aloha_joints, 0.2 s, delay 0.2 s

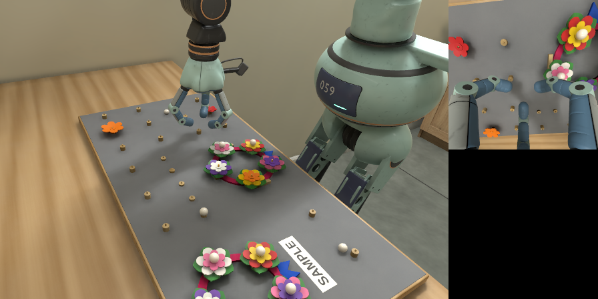R joints 3 39 110 1 23 -59, 451 -21 61, 1 0 -100, 57 82 1, 39, tips 0 -28 133, 24 14 133, -23 14 132. Torso joints 291. Base. Camera 752 558 437, -44 -70 -56, -86 50 5
[0.047, 0.678, 1.927, 0.025, 0.408, -1.035, 0.28, 0.000, -0.028, 0.133, 0.024, 0.014, 0.133, -0.023, 0.014, 0.132, 0.291, 0.000, 0.000, 0.000]

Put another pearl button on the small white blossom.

[0.224, 0.726, 1.816, 0.064, 0.476, -1.301, 0.28, 0.000, -0.028, 0.133, 0.024, 0.014, 0.133, -0.024, 0.014, 0.132, 0.291, 0.000, 0.000, 0.000]
